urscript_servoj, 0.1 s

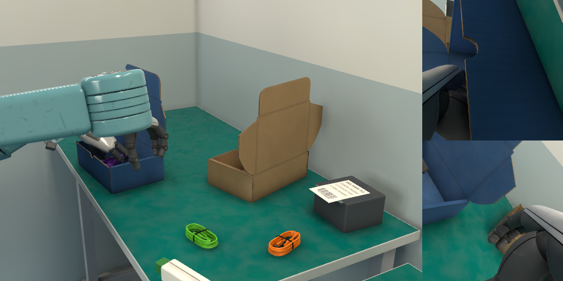R joints 115 38 -107 121 53 -60 71, 521 -80 935, 11 0 -99, 90 43 10, 61, tips 15 9 124, 21 85 125, 4 85 125. L joints 24 25 -18 120 -159 73 142, 542 210 821, 49 33 -81, -56 83 -1, 39, tips 15 -16 124, 21 -68 126, 4 -71 125. Torso joints 229. Base. Camera 105 -1059 1374, 48 80 -35, 86 -52 0
servoj([1.9989, 0.6546, -1.8603, 2.1044, 0.9186, -1.0450, 1.2325]) # right
rq_move(92) # right
set_thumb([0.015, 0.009, 0.124]) # right
set_index([0.021, 0.085, 0.125]) # right
set_middle([0.004, 0.085, 0.125]) # right
servoj([0.4194, 0.4327, -0.3103, 2.1023, -2.7714, 1.2666, 2.4837]) # left
rq_move(152) # left
set_thumb([0.015, -0.016, 0.124]) # left
set_index([0.021, -0.068, 0.126]) # left
set_middle([0.004, -0.071, 0.125]) # left
set_torso([0.229])
set_base([0.000, 0.000, 0.0000])

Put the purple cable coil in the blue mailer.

servoj([2.0474, 0.7129, -1.9185, 2.1035, 0.9411, -1.1018, 1.2356]) # right
set_thumb([0.015, 0.008, 0.124]) # right
set_middle([0.004, 0.086, 0.125]) # right
servoj([0.4421, 0.4397, -0.3110, 2.1228, -2.7599, 1.3072, 2.4964]) # left
rq_move(142) # left
set_thumb([0.015, -0.015, 0.124]) # left
set_index([0.021, -0.072, 0.126]) # left
set_middle([0.004, -0.074, 0.125]) # left
set_torso([0.228])
set_base([0.000, 0.000, 0.0001])
